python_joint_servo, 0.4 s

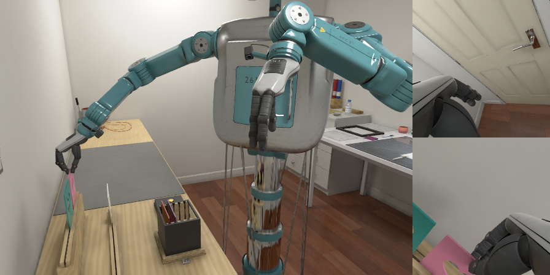R joints -3 72 -21 85 29 -44 75, 382 -614 241, 4 -4 -100, 70 -71 5, 0, tips 15 40 124, 21 53 126, 4 54 125. L joints 67 24 -55 101 38 -98 55, 526 108 489, 0 0 -100, -100 0 0, 96, tips 15 12 123, 21 -106 124, 4 -106 125. Torso joints 561. Base. Camera 1050 232 635, -87 -41 -28, -42 91 -1
right.servo_j([-0.058, 1.262, -0.375, 1.490, 0.511, -0.764, 1.301])
right.gripper.move(0.000)
right.move_thumb(0.015, 0.040, 0.124)
right.move_index(0.021, 0.053, 0.126)
right.move_middle(0.004, 0.054, 0.125)
left.servo_j([1.173, 0.414, -0.953, 1.755, 0.658, -1.719, 0.956])
left.gripper.move(0.096)
left.move_thumb(0.015, 0.012, 0.123)
left.move_index(0.021, -0.106, 0.124)
left.move_middle(0.004, -0.106, 0.125)
torso.move(0.561)
base.move(0.000, 0.000, 0.000)

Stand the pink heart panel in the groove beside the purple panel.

right.servo_j([-0.101, 1.344, -0.345, 1.559, 0.562, -0.785, 1.332])
right.move_thumb(0.017, 0.053, 0.119)
right.move_index(0.020, 0.043, 0.122)
right.move_middle(0.004, 0.049, 0.123)
left.servo_j([1.172, 0.415, -0.953, 1.756, 0.659, -1.718, 0.956])
